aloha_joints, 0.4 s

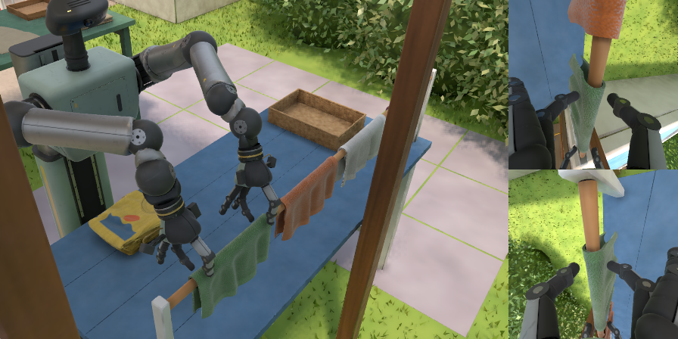R joints 125 22 -125 62 -66 28 -48, 747 -236 1104, 38 7 -92, -93 1 -38, 41, tips 0 -30 145, 23 102 129, 0 29 146, -23 101 131. L joints 124 -4 -131 52 -50 39 -19, 750 -21 1099, 37 -19 -91, 93 5 37, 42, tips 0 31 145, 23 -101 131, 0 -29 147, -23 -102 129. Torso joints 665. Base. Camera 1248 -726 1908, -47 64 -61, 79 61 3
[2.163, -0.077, -2.282, 0.900, -0.866, 0.684, -0.338, 0.33, 0.000, 0.031, 0.145, 0.023, -0.101, 0.131, 0.000, -0.029, 0.147, -0.023, -0.102, 0.129, 2.188, 0.392, -2.182, 1.078, -1.147, 0.481, -0.835, 0.33, 0.000, -0.030, 0.145, 0.023, 0.102, 0.129, 0.000, 0.029, 0.146, -0.023, 0.101, 0.131, 0.665, 0.000, 0.000, 0.000]

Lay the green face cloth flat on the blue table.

[2.130, -0.083, -2.248, 0.875, -0.899, 0.652, -0.370, 0.33, 0.000, 0.031, 0.145, 0.023, -0.103, 0.129, 0.000, -0.029, 0.147, -0.023, -0.102, 0.129, 2.172, 0.403, -2.184, 1.092, -1.129, 0.464, -0.828, 0.33, 0.000, -0.030, 0.145, 0.023, 0.102, 0.129, 0.000, 0.028, 0.146, -0.023, 0.103, 0.129, 0.666, 0.000, 0.000, 0.000]
